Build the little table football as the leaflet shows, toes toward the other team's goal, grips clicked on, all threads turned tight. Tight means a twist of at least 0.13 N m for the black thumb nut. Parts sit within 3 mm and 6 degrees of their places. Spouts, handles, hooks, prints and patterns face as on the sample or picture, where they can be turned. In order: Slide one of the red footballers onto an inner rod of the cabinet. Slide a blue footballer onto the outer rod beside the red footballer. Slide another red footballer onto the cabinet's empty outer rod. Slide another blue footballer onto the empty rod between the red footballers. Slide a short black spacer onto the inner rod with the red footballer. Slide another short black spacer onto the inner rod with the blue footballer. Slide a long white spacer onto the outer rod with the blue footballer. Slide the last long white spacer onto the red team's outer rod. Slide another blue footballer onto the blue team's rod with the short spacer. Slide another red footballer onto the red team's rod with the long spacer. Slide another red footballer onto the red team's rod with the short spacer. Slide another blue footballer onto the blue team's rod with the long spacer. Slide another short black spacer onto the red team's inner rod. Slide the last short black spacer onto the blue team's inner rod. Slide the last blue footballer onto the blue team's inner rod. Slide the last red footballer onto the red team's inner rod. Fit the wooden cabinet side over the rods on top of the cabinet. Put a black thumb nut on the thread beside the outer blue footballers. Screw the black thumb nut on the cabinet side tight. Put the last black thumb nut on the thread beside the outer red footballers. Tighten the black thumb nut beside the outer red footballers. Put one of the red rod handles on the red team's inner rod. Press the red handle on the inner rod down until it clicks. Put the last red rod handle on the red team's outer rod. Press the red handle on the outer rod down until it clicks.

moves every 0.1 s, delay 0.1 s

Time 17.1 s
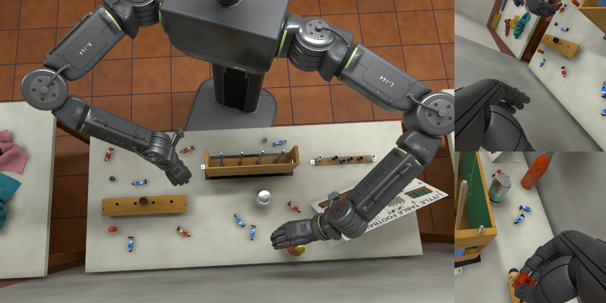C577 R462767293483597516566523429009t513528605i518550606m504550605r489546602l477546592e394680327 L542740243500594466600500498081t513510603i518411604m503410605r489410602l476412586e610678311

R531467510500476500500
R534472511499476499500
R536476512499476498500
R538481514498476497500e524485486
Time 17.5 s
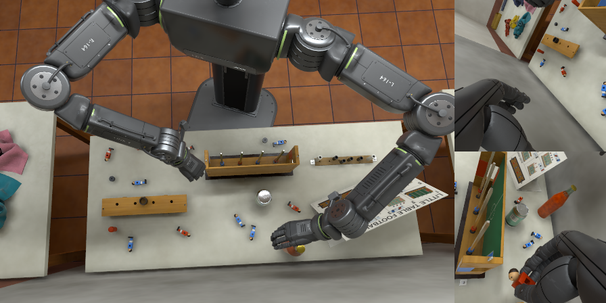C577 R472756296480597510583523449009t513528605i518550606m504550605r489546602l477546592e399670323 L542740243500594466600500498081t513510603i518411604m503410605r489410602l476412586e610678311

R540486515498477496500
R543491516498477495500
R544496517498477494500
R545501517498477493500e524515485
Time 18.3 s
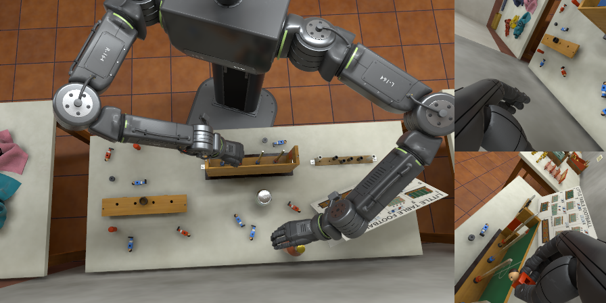C577 R501754305490600498600510498009t513528605i518550606m504550605r489546602l477546592e416673314 L542740243500594466600500498081t513510603i518411604m503410605r489410602l476412586e610677311

R522516510500487489500
R512512506500492491500
hold
hold
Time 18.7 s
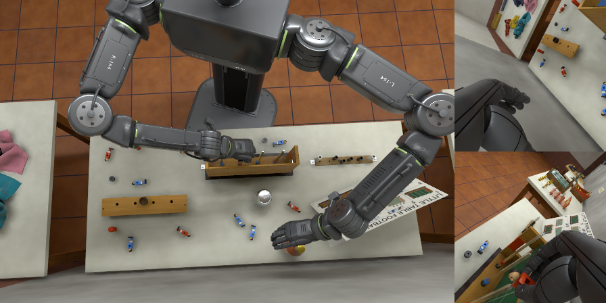C577 R509759308503600498599498513009t513528605i517550605m503550605r490546601l477546592e419684312 L542740243500594466600500498081t513510603i518411604m503410605r489410602l476412586e610677311

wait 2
R500500502
R499502502501500501500
R499504503503499501500
R499506503505498501500
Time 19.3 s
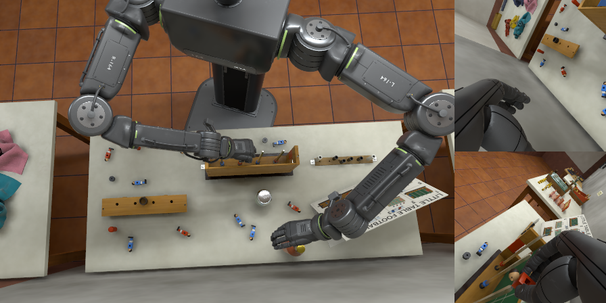C577 R509760308503600499599497514009t513528605i517550605m503550605r490546601l477546592e419685312 L542740243500594466600500498081t513510603i518411604m503410605r489410602l476412586e610677311

R500506503505498501500e505508499
R500506502504499501500e504506499
R500505502e504504499
R499505502e501504500
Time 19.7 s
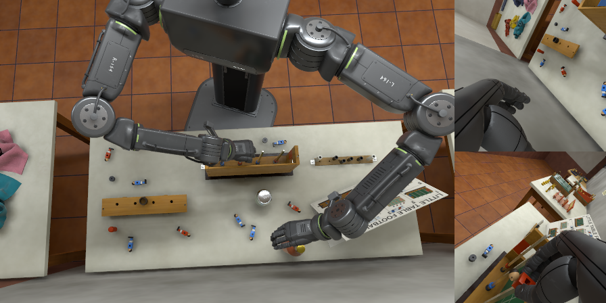C577 R509762309502600504599498515009t513528605i517550605m503550605r490546601l477546592e420686312 L542740243500594466600500498081t513510603i518411604m503410605r489410602l476412586e610677311

R499505502e501503500
R499505501
R499505501
R499505501
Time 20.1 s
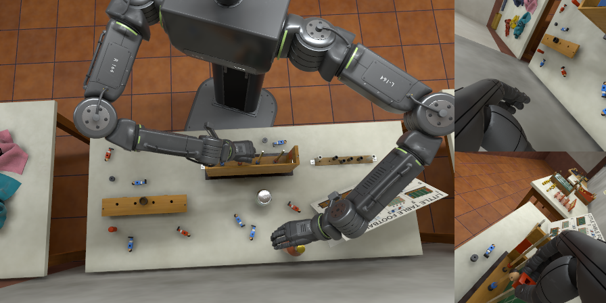C577 R509764309502600504599498515009t513528605i517550605m503550605r490546601l477546592e420688312 L542740243500594466600500498081t513510603i518411604m503410605r489410602l476412586e610677311

R499505502
hold
hold
R500500502
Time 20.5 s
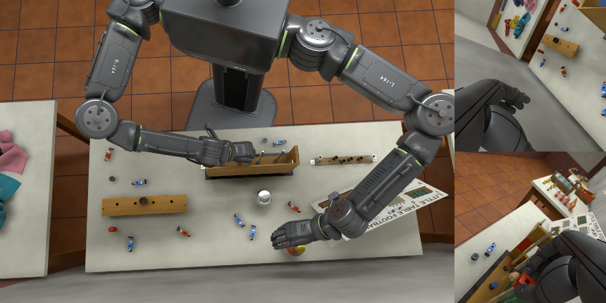C577 R509765309502600504599498515009t513528605i517550605m503549605r490546601l477546592e420689312 L542740243500594466600500498081t513510603i518411604m503410605r489410602l476412586e610677311

hold
hold
R499504502494500499500t500516494i500489496m500496498r500499500e499504501
R499508504488500499500t499515495i500490496e495508503
R499510505482501498500t499513496i500491497m500497499e489521508
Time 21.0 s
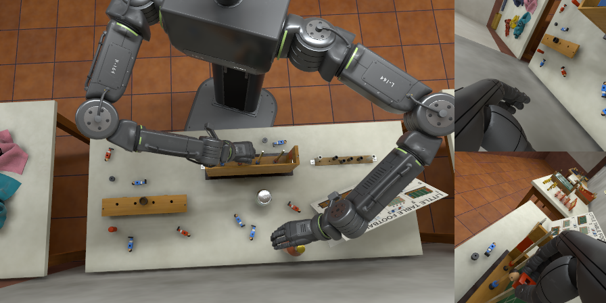C577 R509766309502600503599498515009t513528605i517550605m503549605r490546601l477546592e420689312 L542740243500594466600500498081t513510603i518411604m503410605r489410602l476412586e610677311

R499509506478501498500e484533513
R499509506476502497500t500512496i500492497e482542518
R499509505475502497500m501497499e483547522
R499509505474502497500t501511497
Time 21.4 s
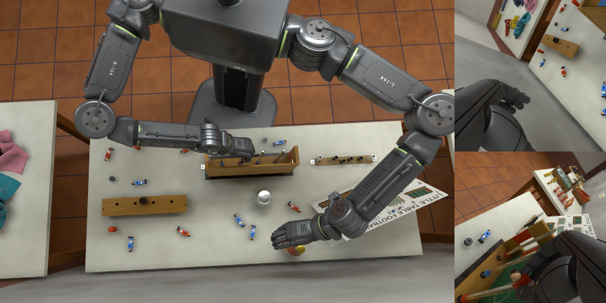C577 R509769309504598481599499515010t511528605i517550605m503550605r490547602l477546592e416697316 L542740243500594466600500498081t513510603i518411604m503410605r489410602l476412586e610677311

R499509505474502497500
R499510504474502497500t502511497i500493498
R499510504474502497500
R499510504474502497500
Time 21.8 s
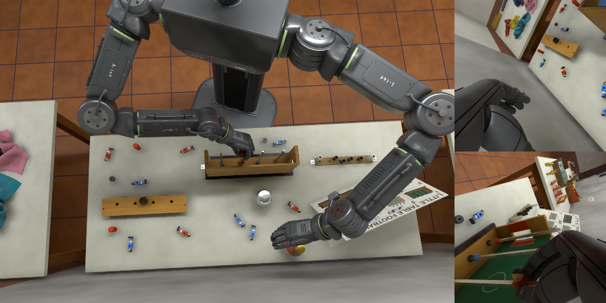C577 R509772310507587451599500513010t511527605i517549605m504550606r490545601l477546592e411717327 L542740243500594466600500498081t513510603i518411604m503410605r489410602l476412586e610677311

R499512504474502497500t502511497
R499518503477501498500
R499526503482501498500
R499538502488500499500
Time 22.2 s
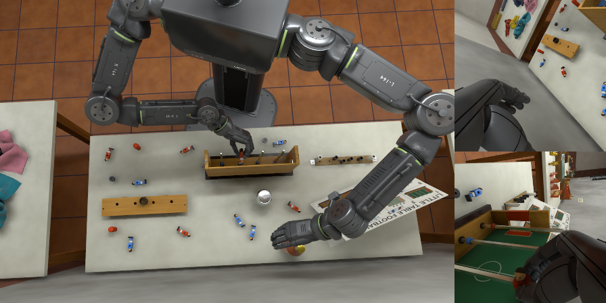C577 R509775310508572431599500511010t512527605i517550605m504550606r490545601l477546592e410727335 L542740243500594466600500498081t513510603i518411604m503410605r489410602l476412586e610677311

R499547502t501508498i500495499r500501500e508525525
R499554502e511523522
R499555502t502509497e514522521
R499554502t502510497i500494498e515522522
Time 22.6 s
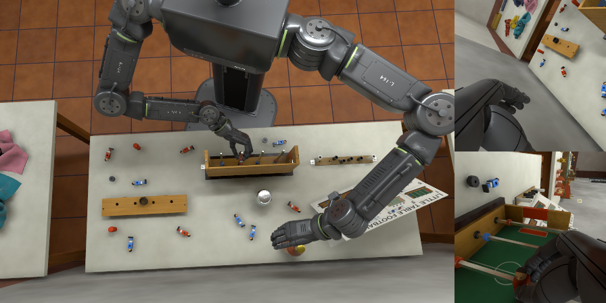C577 R509791310508564424599500511010t512527605i518550606m504550606r490546601l477546592e413738346 L542740243500594466600500498081t513510603i518411604m503410605r489410602l476412586e610677311

R499548502t501511496i500493497
R499536502t501511497
R499523502
R499512502m500496498
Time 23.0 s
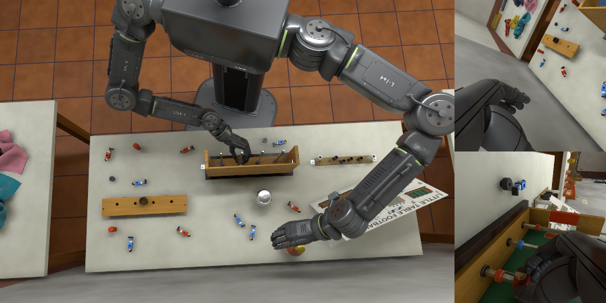C577 R509806310508564424599500511010t512527605i518550605m504550606r490546601l477546592e417743352 L542740243500594466600500498081t513510603i518411604m503410605r489410602l476412586e610678311

hold
hold
hold
hold
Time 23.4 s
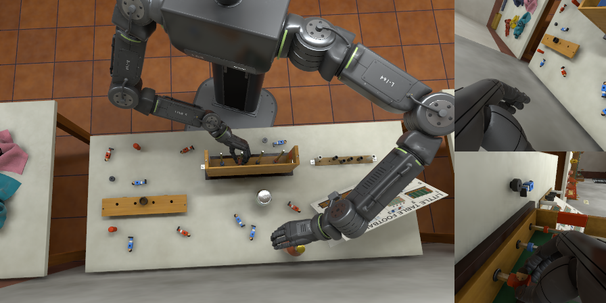C577 R509809310508564424599500511010t512527605i518550605m504550605r490546601l477546592e418744353 L542740243500594466600500498081t513510603i518411604m503410605r489410602l476412586e610677311

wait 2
Rt503511497i499493498
Rt503509498i499494499m500497499 Lt500499500i500501500m500502500r500502500l500501501
R499499501501500500500t501504499i500498499m500499499 L498499502501497499500t500493501i500507501m500507500r500507500l500505503
R499499501502500500500t500499500i501500500m500501500 L496498502502492499500t500489501i500512501m500512500r500512500l500509504
R499499501503500500500t500499500i501501500m500501500r500501500l500501500 L491497503503486499500t500485501i500514501m500512500r500512500l500509504
Rt500498500i500502500m500502500r500503500l500503500 L487495504503481498500t500487500i500512500m500512500r500512500l501508503
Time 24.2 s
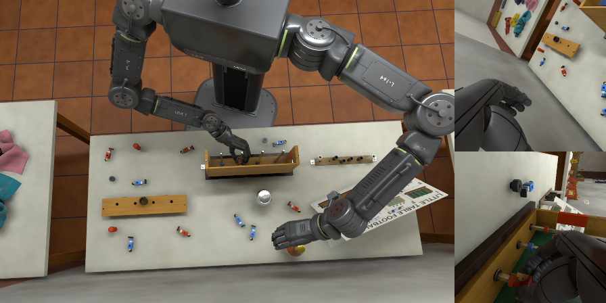C577 R509809310508565425599500511012t512526605i519551606m503551605r490546601l477546592e418744353 L542740243502595467600499503069t513502604i518421605m503420605r490419602l476419589e610677311

Rt500498500m500502500r500504500l500504500 L483495505504478498500t500489500i500510500m500512500r500511500l500508502
R500498501t500495500i500504500m500504500r500506500l500506500 L481495506504476498500t500490500i500505500m500504500r500507500l500507501
R500495505499500500500t501491500i500509500m500509500r500510500l500513500 L480495505504475499500t500499500i500501500m500501500r500501500l500503501
R500491512497500500500t501487500i499514500m500514500r500515501l500517500 L480496505504475499500t500498500i500502500m500501500r500502500l500503500
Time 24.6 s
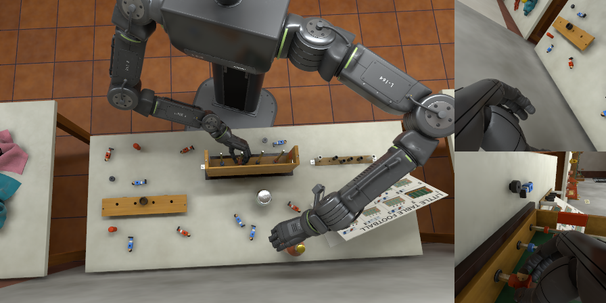C577 R509809310508566426599500511017t511524605i519553606m503554606r490550601l477550592e418743352 L538739245511596472597496524045t513489605i518432606m503431605r490431602l477428592e608676309

R499486521t501487500i499515500m500514500r500518501l499517500 L480497505504475500500t501482497i500510499m500507499
R498481528i499510500l501512499 L480499506504475500500t500499500i500502500m500503500
R495475534503503500500l501507499 L481500506504475500500e483494482
R490472539508505501500 L481501505504475501500e481493481
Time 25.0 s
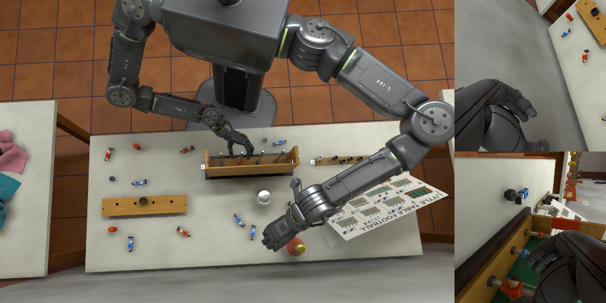C577 R509804317508565424599500511048t513509605i518570606m503570606r490570602l477571592e414743355 L531738246519597483585493553033t513481604i518436605m503434605r490433602l477431592e603674303

R481473538513509502500 L483502504504475501500i500498500e480495481
R470476534517511502500 L484503503503475501500
R457479525519513502500 L485504503503475501500
R447481518520514501500e458473508 L485505503503475501500
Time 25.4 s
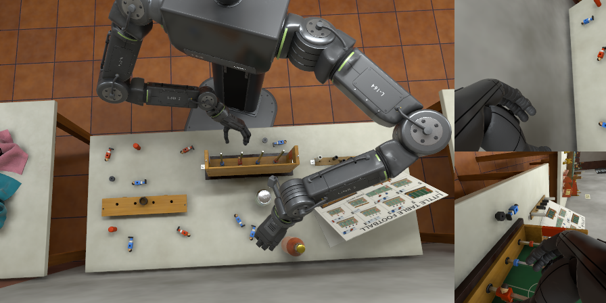C577 R503796327501573432600501503050t513508605i517571606m503570606r490571602l477573591e409741357 L526739248521597492569491572041t513488605i518433605m503433605r490433602l477431592e599672298

R439481509520515500500 L486506503503476502500
R434480502519515499500 L487508503503476502500
R432479495517515499500 L489509502503476502500
R431478489515515498500 L490511502503475502500
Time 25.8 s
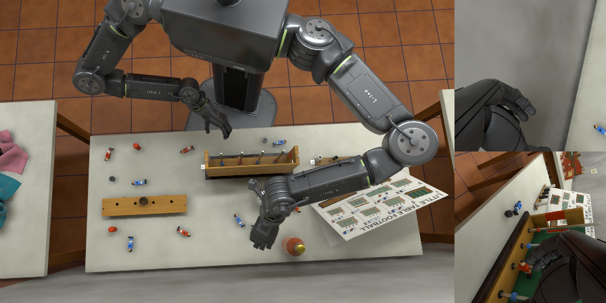C577 R482790332491588453599502485050t513508605i517571606m503570606r490571602l477573591e389727362 L521741248520598502544489589042t513488605i518433605m503433605r490433602l477431592e590673292

R432476485513514498500 L491512501502475502500
R433475481512514497500 L492513501502475502500e479505487
R434474479510513498500 L493514500502476502500e479506488
R436473477509513498500e474442518 L495516500502476502500e479502490
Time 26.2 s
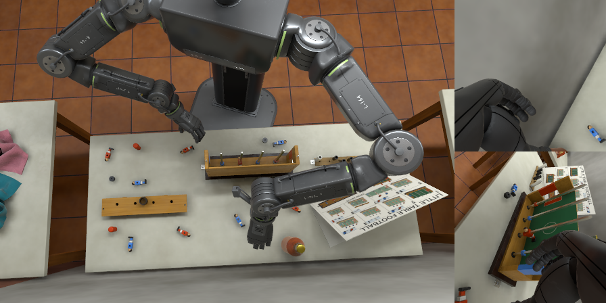C577 R459782328487594469596503471050t513508605i517571606m503570606r490571602l477573591e376708369 L518746249516598511517487598042t513488605i518433605m503433605r490433602l477431592e584675287

R437471475507512498500 L496517500502476503500
R439470473506512497500 L497518499501475503500
R440469472505512497500 L498520499501475503500
R442467471504512497500 L499521499501475503500
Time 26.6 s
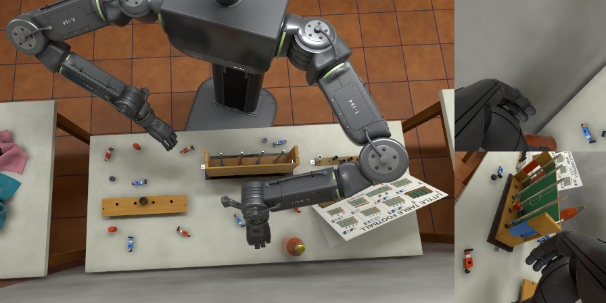C577 R438773320486597479591504458050t513508605i517571606m503570606r490571602l477573591e370691376 L516752248509598517489484598042t513488605i518433605m503433605r490433602l477431592e578678284

R443466469503512498500 L501522498500476503500
R445465469503511498500 L502523498500476503500
R446464468502511499500e500487509 L503526498500476502500e473489490
R447463468501511499500e499487509 L503527498500475502500e472490489
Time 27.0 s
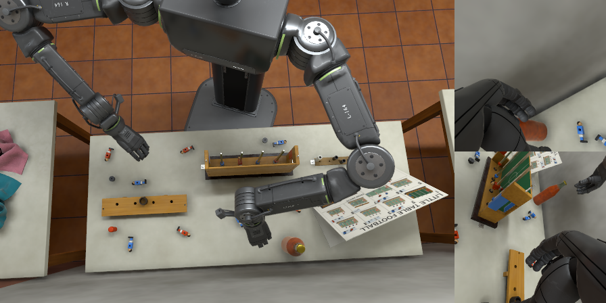C577 R421764311487598484585503448050t513508605i517571606m503570606r490571602l477573591e369684381 L516758248502598519466483593042t513488605i518433605m503433605r490433602l477431592e575682283

R448462467499511500500 L505528496499475502500e475497492
R449462467497511500500 L506530496499475502500e484514496
R452461466495511503500 L508532496499476503500e486521497
R454460466492511505500 L509535496499475503500
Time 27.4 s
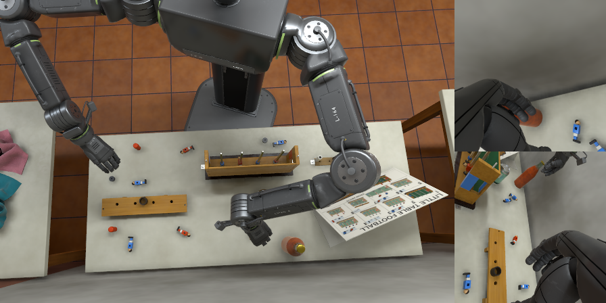C577 R401750298485598485577502437050t513508605i517571606m503570606r490571602l477573591e368679384 L517769246493598518439482577042t513488605i518433605m503433605r490433602l477431592e566683280

R464467472491510507500 L509537495499475503500
R475476481491508507500 L510539495499475502500
R487487490493505505500 L510542495499476502500
R495494496496503503500 L511545495499476502500
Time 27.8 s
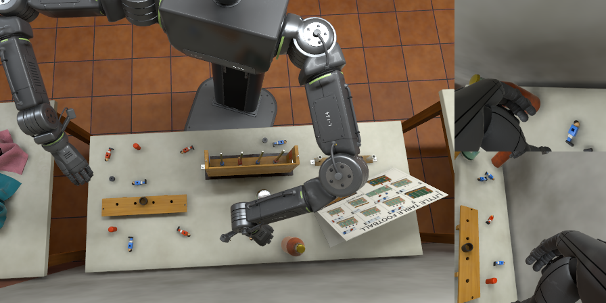C577 R390740289477595478570501429050t513508605i517571606m503570606r490571602l477573591e368678384 L519782244486598514420480557042t513488605i518433605m503433605r490433602l477431592e562692280

L511550495498476502500
L511554495498477501500e475539507
L508550497498482501500e476539509
L504542499
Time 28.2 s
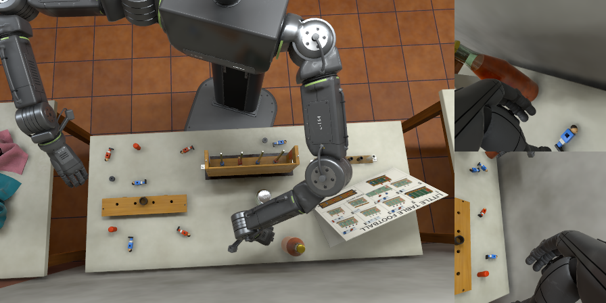C577 R389739288475594476569500428050t513508605i517571606m503570606r490571602l477573591e368678384 L522796242481598509409479537042t513488605i518433605m503433605r490433602l477431592e558702282

L501527501
L501514501
hold
hold
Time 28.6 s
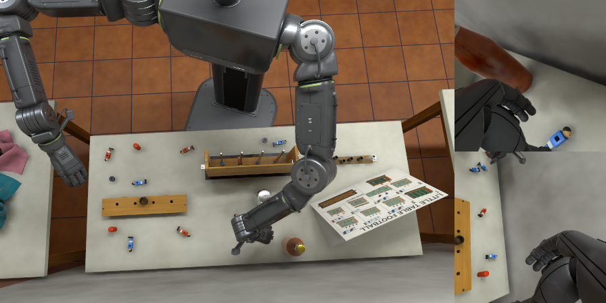C577 R389739288475594477569500428050t513508605i517571606m503570606r490571602l477573591e368678384 L523807242480598506406479528042t513488605i518433605m503433605r490433602l477431592e552710284

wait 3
R502499501
L502499500
R503499501
hold
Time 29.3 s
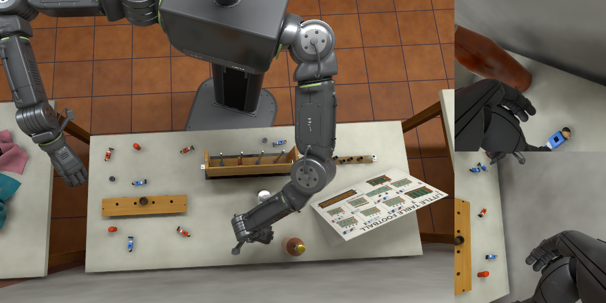C577 R389739288475594477569500427050t513508605i517571606m503570606r490571602l477573591e368678384 L523808242480598506407479529042t513488605i518433605m503433605r490433602l477431592e552710285

hold
R501499501
hold
L501500501t500498500i500502500m500502500r500502500l500502500
L499508501t500495500i500505500m500505500r500505500l500505500
L497518501i500505500r500505500l500505500
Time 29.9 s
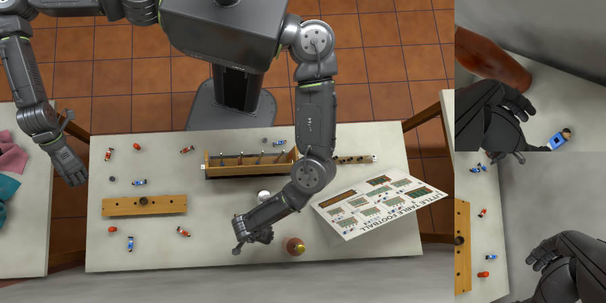C577 R389739288475594477569500428050t513508605i517571606m503570606r490571602l477573591e368678384 L523808242480598506407479529038t513486605i518435606m503435605r490435602l477433592e552711285

L495526502500501500500t500495500i500505500m500505500r500505500l500505500
L494530502t500495500i500506500m500505500r500505500l500505500
L495528502i500506500m500505500r500505500l500505500
L496523502t500496500i500506500m500505500r500505500l500505500
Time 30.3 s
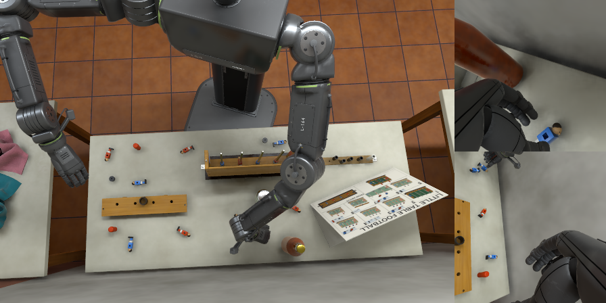C577 R389739288475594477569500428050t513508605i517571606m503570606r490571602l477573591e368678384 L522816242480598507407479529027t513481605i518441606m503441605r490440602l477439592e547716287

L498515502t500495500i500506500m500505500r500505500l500505500
Lt500495500i500506500m500505500r500505500l500505500
Lt500495500i500506500m500505500r500505500l500505500
Lt500495500i500506500m500505500r500505500l500505500
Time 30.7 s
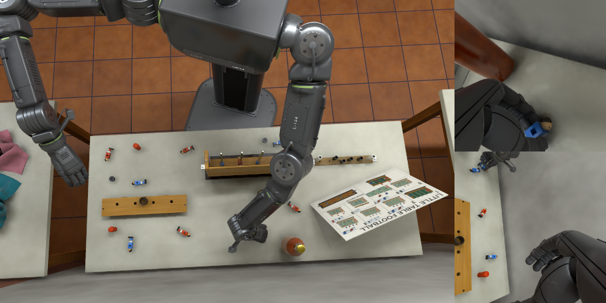C577 R389739288475594477569500428050t513508605i517571606m503570606r490571602l477573591e368678384 L521821242480598507407479529014t513475605i518449606m504448605r490447602l477446592e541722291

Lt500499500i500503500m500505500r500505500l500505500
Li500501499m500503500r500505500l500505500
Lt500491497i500505498m500501499r500506500l500506500
Lt501482494i499509497m500502498
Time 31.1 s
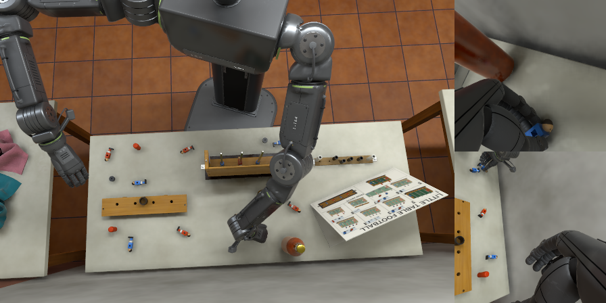C577 R389739288475594477569500428050t513508605i517571606m503570606r490571602l477573591e368678384 L521821242480598506407479529012t513475605i518451606m503450606r490453603l476452592e541722291

Lt502477492i499512496m500504498
Lt501479493m500505498r500504498
Lt501481493i500513495r501505498
hold
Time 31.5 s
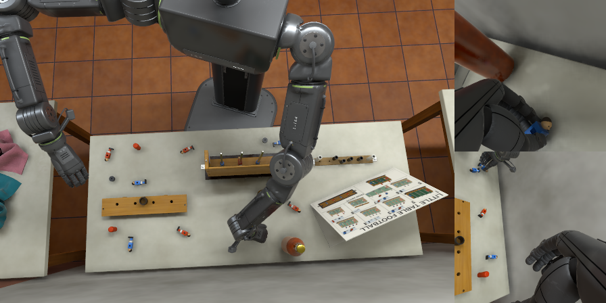C577 R389739288475594477569500428050t513508605i517571606m503570606r490571602l477573591e368678384 L521821242480598506407479530009t513473604i517451606m503450605r489455603l476455592e541722291

L501498501
L501492501
L500485501500503501500
L498475501501509504500
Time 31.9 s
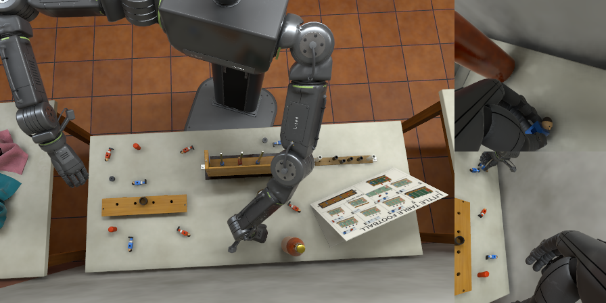C577 R389739288475594477569500428050t513508605i517571606m503570606r490571602l477573591e368678384 L520819242480598506407479530009t514473604i519451606m503451605r490455603l476455592e543720290

L495469502502515507500e532469483
L491466504504519509500
L487468506504522509500
L484470507505523508500
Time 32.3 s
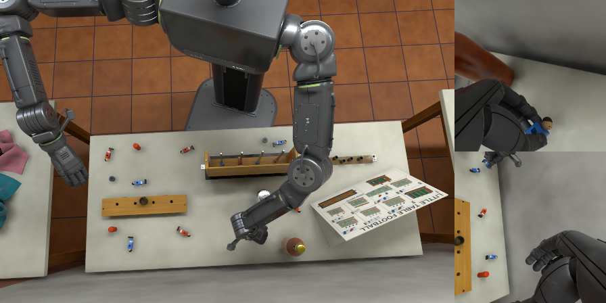C577 R389739288475594477569500428050t513508605i517571606m503570606r490571602l477573591e368678384 L518809243474596514416471546009t514473604i519451606m503451605r490455603l476455592e553711285

L481472507504524507500
L480474508505524506500
L478476510504524506500
L478477511504524505500
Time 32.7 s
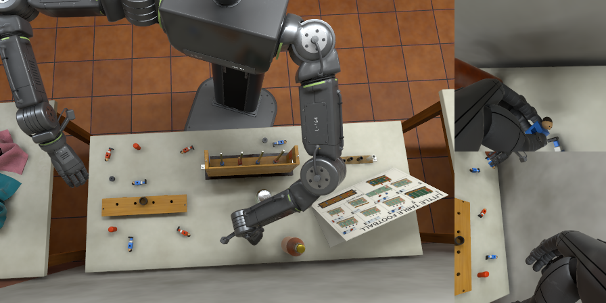C577 R389739288475594477569500428050t513508605i517571606m503570606r490571602l477573591e368678384 L512802245473593524432464563009t514473604i519451606m503451605r490455603l476455592e557706283

L477477513504524505500e501485495
L477478514504524503500t499481493i498513495
L477479515504524503500
L476480516504524502500
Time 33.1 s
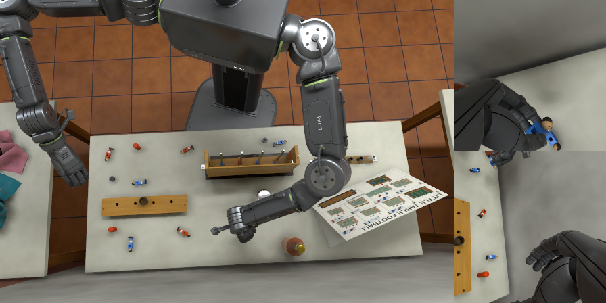C577 R389739288475594477569500428050t513508605i517571606m503570606r490571602l477573591e368678384 L503793251478590537456457579009t514473604i518451606m503451605r490455603l476455592e558700281

L476480516504524502500
L476481517503524502500
L476482518503524501500
L476482520503524501500
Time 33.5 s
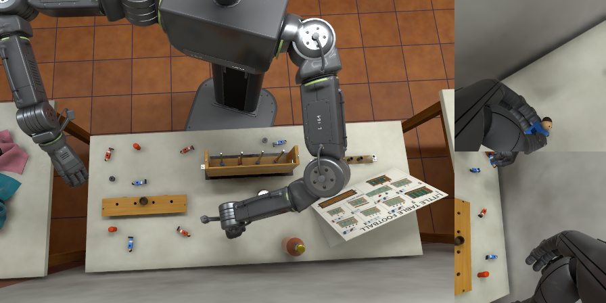C577 R389739288475594477569500428050t513508605i517571606m503570606r490571602l477573591e368678384 L496788255486589544477454586009t514473604i518451606m503451605r490455603l476455592e557697281

L476483521503524501500e486490496
L477483521502524501500
L477483522501525501500
L478483522501525500500
